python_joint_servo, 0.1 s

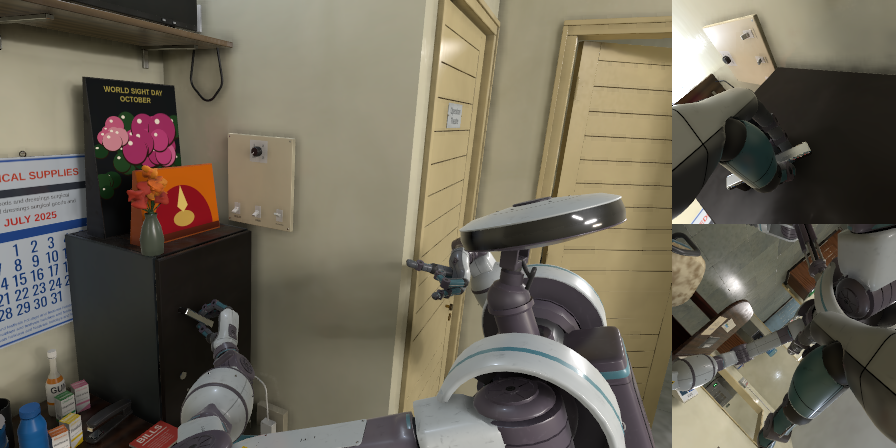R joints 9 46 55 136 148 -86 -143, 353 -311 1264, 64 77 6, -73 62 -29, 83, tips 21 -14 152, 22 125 154, 8 55 93. L joints 93 23 -90 81 -67 -41 95, 946 -120 1063, 98 -16 -14, -1 65 -76, 14, tips 21 -38 153, 29 -72 154, 6 -72 154. Torso joints 471. Camera 64 792 1678, 44 -86 -24, -88 -46 5
right.servo_j([0.166, 0.802, 0.953, 2.381, 2.587, -1.501, -2.496])
right.gripper.move(0.083)
right.move_thumb(0.021, -0.014, 0.152)
right.move_index(0.022, 0.125, 0.154)
right.move_middle(0.008, 0.055, 0.093)
left.servo_j([1.631, 0.396, -1.576, 1.417, -1.171, -0.711, 1.652])
left.gripper.move(0.014)
left.move_thumb(0.021, -0.038, 0.153)
left.move_index(0.029, -0.072, 0.154)
left.move_middle(0.006, -0.072, 0.154)
torso.move(0.471)

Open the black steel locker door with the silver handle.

right.servo_j([0.165, 0.800, 0.954, 2.378, 2.587, -1.504, -2.497])
right.move_index(0.022, 0.130, 0.153)
left.servo_j([1.603, 0.372, -1.550, 1.408, -1.196, -0.759, 1.687])
left.gripper.move(0.000)
left.move_thumb(0.025, -0.069, 0.142)
left.move_index(0.029, -0.052, 0.146)
left.move_middle(0.007, -0.063, 0.150)
